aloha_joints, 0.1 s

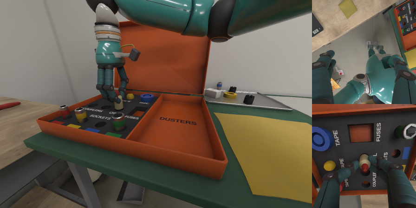R joints 79 55 -57 97 86 -98 -63, 482 -186 967, 0 -1 -100, -51 86 -1, 18, tips 0 -18 145, 12 16 147, -12 17 146. L joints -5 147 56 84 -32 113 -47, 290 234 1353, 0 0 -100, 0 -100 0, 126, tips 0 75 145, 12 -74 147, -12 -74 147. Torso joints 481. Base. Head -43 23. Camera 176 -63 1072, 67 -63 -39, -68 -73 0
[-0.092, 2.559, 0.984, 1.473, -0.561, 1.971, -0.828, 1.00, 0.000, 0.075, 0.145, 0.012, -0.074, 0.147, -0.012, -0.074, 0.147, 1.374, 0.954, -0.998, 1.694, 1.494, -1.706, -1.101, 0.14, 0.000, -0.018, 0.145, 0.012, 0.016, 0.147, -0.012, 0.017, 0.146, 0.481, 0.000, 0.000, 0.000, -0.750, 0.400]

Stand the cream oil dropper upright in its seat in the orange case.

[-0.092, 2.559, 0.984, 1.473, -0.561, 1.971, -0.828, 1.00, 0.000, 0.075, 0.145, 0.012, -0.074, 0.147, -0.012, -0.074, 0.147, 1.364, 0.952, -1.002, 1.697, 1.484, -1.697, -1.100, 0.02, 0.000, -0.010, 0.142, 0.012, 0.011, 0.145, -0.012, 0.011, 0.144, 0.481, 0.000, 0.000, 0.000, -0.749, 0.400]
